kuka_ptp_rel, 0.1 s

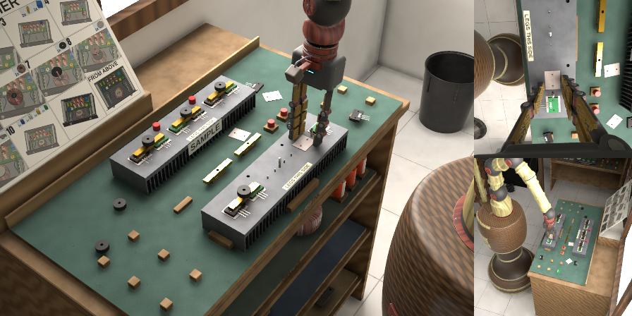R joints 69 1 44 104 12 32 65, 215 -394 86, 9 5 -99, 59 -81 1, 37. Torso joints 218. Base. Camera 616 502 890, -20 -72 -67, -96 28 -2

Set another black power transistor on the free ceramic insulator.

PTP_REL {A1 0.19, A2 -0.56, A3 -0.46, A4 0.26, A5 -0.24, A6 0.75, A7 0.10}
